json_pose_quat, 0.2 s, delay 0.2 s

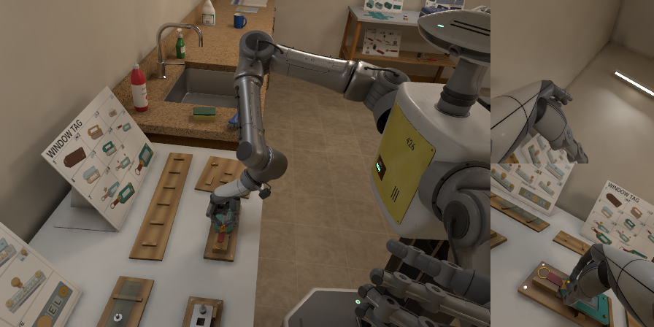R 530 -23 51, 2 17 -99, 100 -8 1, 0, tips 18 40 123, 19 62 124, 7 47 73, -11 45 65. L 341 428 491, 80 -60 4, -55 -75 -37, 104, tips 9 10 133, 25 -112 135, 7 -113 135, -11 -113 131. Base. Camera 508 642 765, -3 -80 -59, -100 -1 6
{"right": {"position": [0.530, -0.023, 0.051], "rotation": [0.054, -0.732, -0.675, -0.066], "gripper": 0.000, "thumb": [0.018, 0.040, 0.123], "index": [0.019, 0.062, 0.124], "middle": [0.007, 0.047, 0.073], "ring": [-0.011, 0.045, 0.065]}, "left": {"position": [0.341, 0.428, 0.491], "rotation": [0.095, 0.606, -0.339, 0.713], "gripper": 0.104, "thumb": [0.009, 0.010, 0.133], "index": [0.025, -0.112, 0.135], "middle": [0.007, -0.113, 0.135], "ring": [-0.011, -0.113, 0.131]}, "base": [0.000, 0.000, 0.000]}

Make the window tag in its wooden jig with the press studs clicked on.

{"right": {"position": [0.531, -0.023, 0.045], "thumb": [0.017, 0.045, 0.121], "index": [0.020, 0.058, 0.122], "ring": [-0.011, 0.045, 0.064]}, "left": {"position": [0.341, 0.427, 0.491]}}
